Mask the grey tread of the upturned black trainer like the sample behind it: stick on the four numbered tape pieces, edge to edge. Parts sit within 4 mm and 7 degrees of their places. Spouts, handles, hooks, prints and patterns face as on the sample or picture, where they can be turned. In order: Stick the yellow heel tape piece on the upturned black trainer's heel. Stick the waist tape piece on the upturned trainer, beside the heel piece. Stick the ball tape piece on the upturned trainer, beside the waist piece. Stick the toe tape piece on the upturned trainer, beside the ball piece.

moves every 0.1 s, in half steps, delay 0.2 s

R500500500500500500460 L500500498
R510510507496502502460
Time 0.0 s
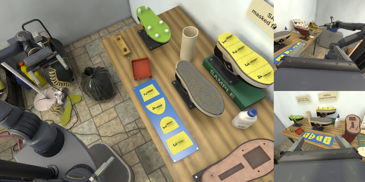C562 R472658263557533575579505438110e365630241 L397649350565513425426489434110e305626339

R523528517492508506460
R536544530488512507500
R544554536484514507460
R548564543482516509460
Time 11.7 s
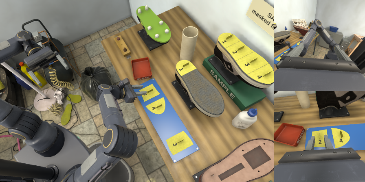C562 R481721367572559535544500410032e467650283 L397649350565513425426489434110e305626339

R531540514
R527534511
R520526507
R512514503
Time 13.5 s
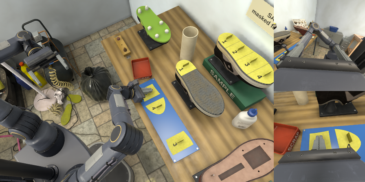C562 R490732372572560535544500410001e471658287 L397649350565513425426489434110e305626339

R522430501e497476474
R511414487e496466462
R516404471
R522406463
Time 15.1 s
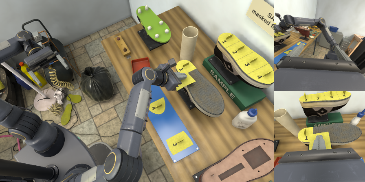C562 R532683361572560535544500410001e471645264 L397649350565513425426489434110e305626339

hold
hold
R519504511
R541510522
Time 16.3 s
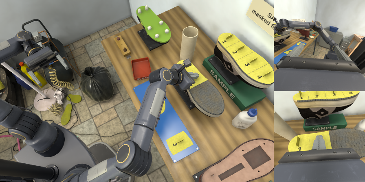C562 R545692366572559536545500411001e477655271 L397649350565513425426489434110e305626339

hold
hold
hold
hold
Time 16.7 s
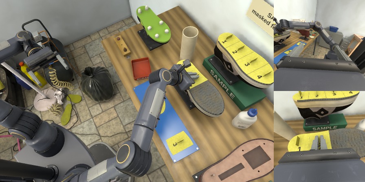C562 R545693366572559536545500411013e477655271 L397649350565513425426489434110e305626339

hold
R475474485500500502518
R452448465
R443444437
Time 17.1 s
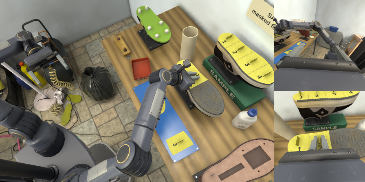C562 R545693365573559535544499410020e477655271 L397649350565513425426489434110e305626339

R453468407
R461492394
R466508390
R468526392
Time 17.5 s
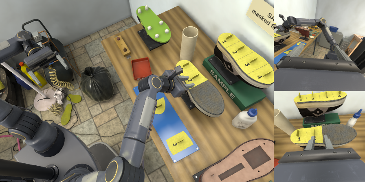C562 R534684352572559536545500411032e473645257 L397649350565513425426489434110e305627339

R466542392498502502500
R467556400
R467566408
R468572414500500504500e464484458
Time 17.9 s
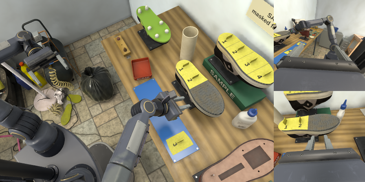C562 R527691330572560535544500410032e463635239 L397649350565513425426489434110e305626339

R468576418
R470578418
R468576420
R472568426
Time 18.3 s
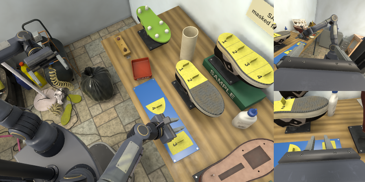C562 R521706312571561535544500410032e454630230 L397649350565513425426489434110e305626339

R475560437498500502500
R486534463
R493514486
hold
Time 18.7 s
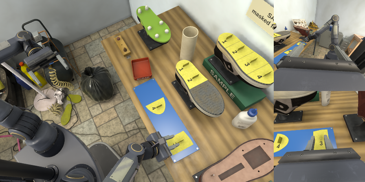C562 R515720298571562535544500410032e451630226 L397649350565513425426489434110e305626339

R498498500
hold
hold
R512514505
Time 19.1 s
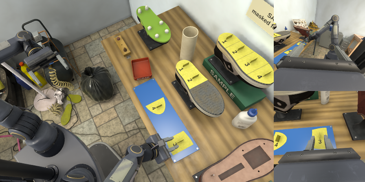C562 R515721297571562535544500410032e451630225 L397649350565513425426489434110e305626339

R523528511
R531538514
R531540516
R527536513
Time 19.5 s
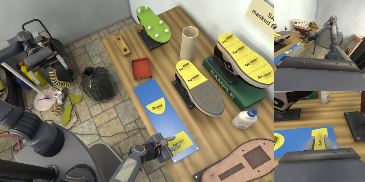C562 R518725299571562535544500410032e456633225 L397649350565513425426489434110e305626339

R522526509
R510512505
hold
hold
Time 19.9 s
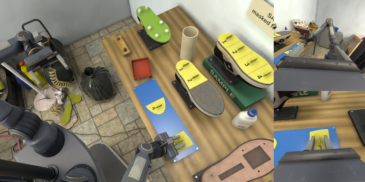C562 R524731301571562535544500410032e467641226 L398649350565513425426489434110e305626339

R498498498502502500468
hold
R498498498500500500500
hold
hold
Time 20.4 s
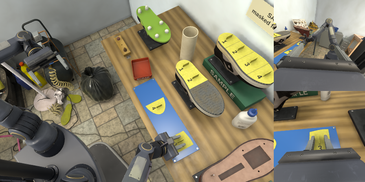C562 R524732302571562535544500410032e468642226 L397649350565513425426489434110e305626339

hold
hold
hold
hold
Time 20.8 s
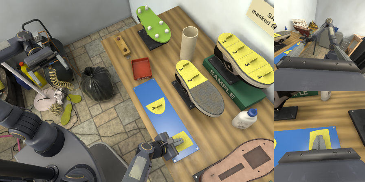C562 R524732302571562535544500410001e467642226 L397649350565513425426489434110e305626339

hold
R508490502
R518480507
R525460511
R531444516
R511430515
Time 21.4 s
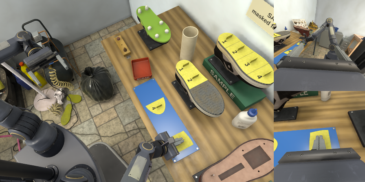C562 R525729302571562534544500410001e466641227 L397649350565513425426489434110e305626339

R497414516
R487406527e450462505
R484404539e460472506
R484408545e470480506
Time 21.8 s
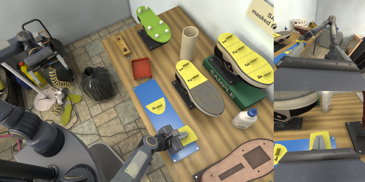C562 R528714306571562534544500410001e458633229 L397649350565513425426489434110e305626339

R486410545e480486507
R491412552e497496510
R503418558
R523436567
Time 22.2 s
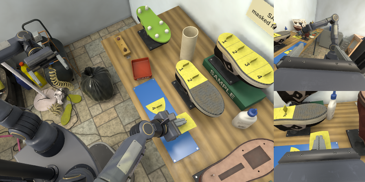C562 R525695316571562535544500410001e451629231 L397649350565513425426489434110e305626339

R542454574
R556476575
R562492571
R561500563
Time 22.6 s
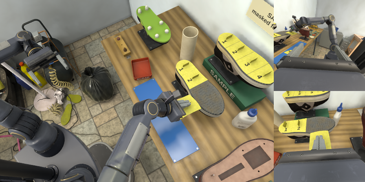C562 R531683331570562535544500410001e459632237 L397649350565513425426489434110e305626339

R551500551
R531500530
R510498509
hold
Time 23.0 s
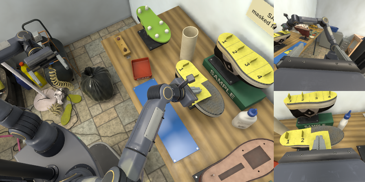C562 R543683343570562534544500410001e471642250 L397649350565513425426489434110e305626339

hold
R522504509
R543512520
R545528522
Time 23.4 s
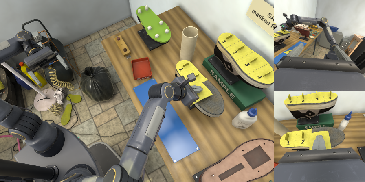C562 R544683344571562535544500410001e471643251 L397649350565513425426489434110e305626339

R533538516500498498500
R518538507
R506534500
R498518500
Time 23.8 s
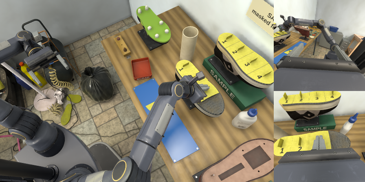C562 R553690348571562535544500410001e476649257 L397649350565513425426489434110e305626339

R498508500
hold
hold
R498508500500500502513
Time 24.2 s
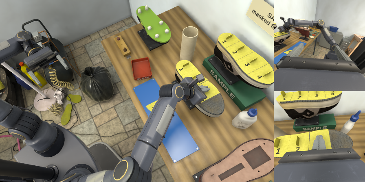C562 R553692348571561535544500410001e477650258 L397649350565513425426489434110e305626339

hold
hold
hold
hold
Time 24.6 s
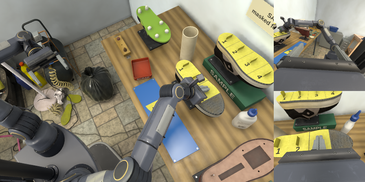C562 R553692348571561535544500410001e477650258 L397649350565513425426489434110e305626339

hold
hold
hold
R475472487500500500518
R445448475
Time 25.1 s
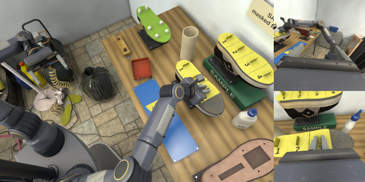C562 R553693349571561535545500410014e477650258 L397649350565513425426489434110e305626339

R415446478
R397472487
R390500494
R390524498e471474486
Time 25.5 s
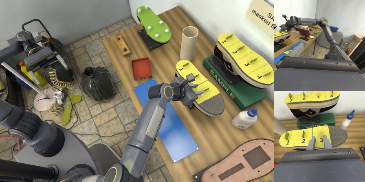C562 R541685345571561536545500411032e472643252 L397649350565513425426489434110e305626339

R396550497e482484495
R406566497
R414576496
R420582496
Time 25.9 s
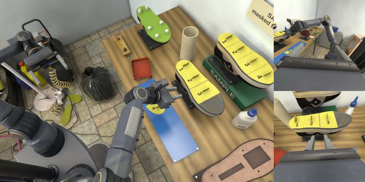C562 R519692345571561535545500410032e465637249 L397649350565513425426489434110e305627339

R422586496
R424586494
R432578494
R442564495
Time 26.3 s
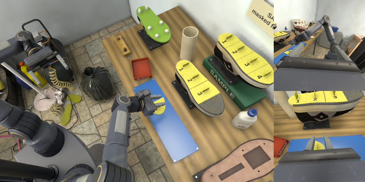C562 R502709344571561535545500411032e465637253 L397649350565513425426489434110e305626339

R464540496500502500500
hold
hold
hold
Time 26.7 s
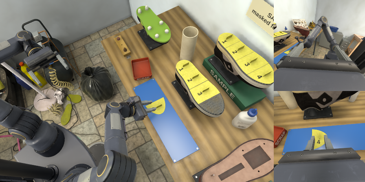C562 R492721344571561535544500410032e468640261 L397649350565513425426489434110e305626339

R512514505
R523528511e523528515
R531538514
R531540514
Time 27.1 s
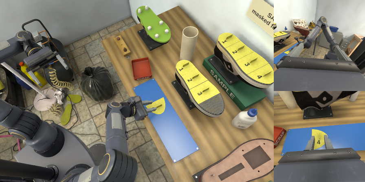C562 R494723345571561535544500410032e468641262 L397649350565513425426489434110e305626339

R527536513
R519528511
R512514505
hold
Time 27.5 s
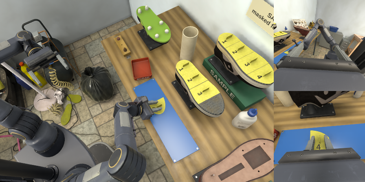C562 R500731348571561535544500410032e474648266 L397649350565513425426489434110e305626339

hold
R498498498500500500468
hold
hold
hold
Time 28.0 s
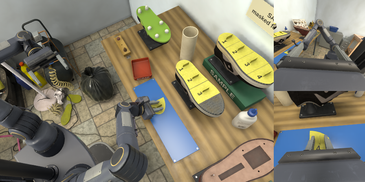C562 R501732348571561535544500410032e475650267 L397649350565513425426489434110e305626339

hold
hold
hold
hold
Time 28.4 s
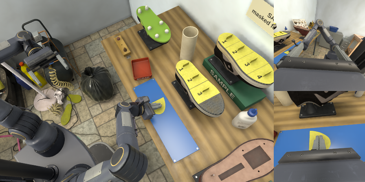C562 R501732348571561535544500410001e475650267 L397649350565513425426489434110e305626339

R508490502
R516480507
R525458511
R524450507
R518426493
R517410477
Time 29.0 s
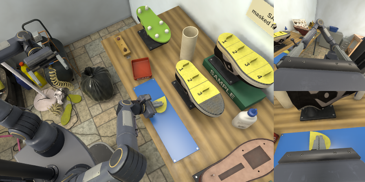C562 R504728350571561535544500410001e474648266 L397649350565513425426489434110e305626339

R522404459
R531408446
R535410440
R537410440
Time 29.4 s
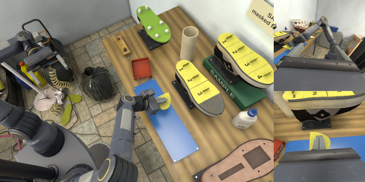C562 R508711346571561535544500410001e468639256 L397649350565513425426489434110e305626339

R545414444
R557420447e471484448
R576440456
R594456467
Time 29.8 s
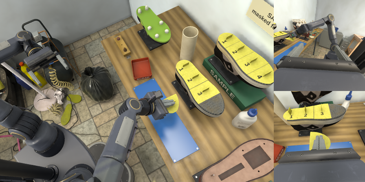C562 R516692334571561535544500410001e458631241 L397649350565513425426489434110e305626339

R607476482
R607492490
R598500495
R584502496
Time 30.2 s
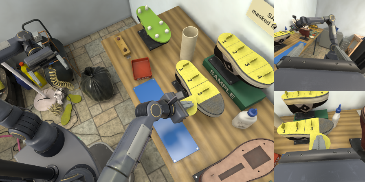C562 R535683327571562535544500410001e460633237 L397649350565513425426489434110e305626339

R548500497
R518498497
hold
hold
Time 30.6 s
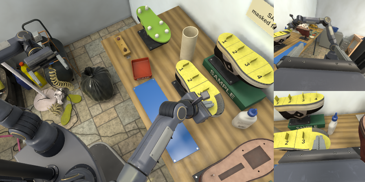C562 R553683326571562535544500410001e468640240 L398649350565513425426489434110e305626339

hold
hold
R496498500
hold
hold
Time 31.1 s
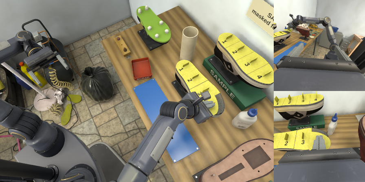C562 R553683326571561535544500410001e468640240 L397649350565513425426489434110e305626339

hold
R519504511500498500500
R541512520
R545528522
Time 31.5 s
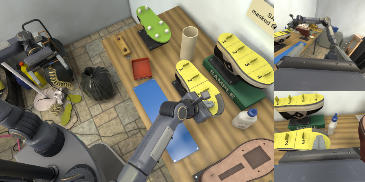C562 R553683327571561535544500410001e468640241 L397649350565513425426489434110e305626339

R535538518
R518538509
R504534502
R498518498
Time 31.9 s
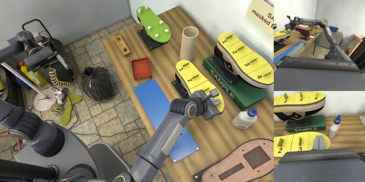C562 R562690331570562535545500411001e475646246 L398649350565513425426489434110e305626339

hold
hold
R498508498500500502513
hold
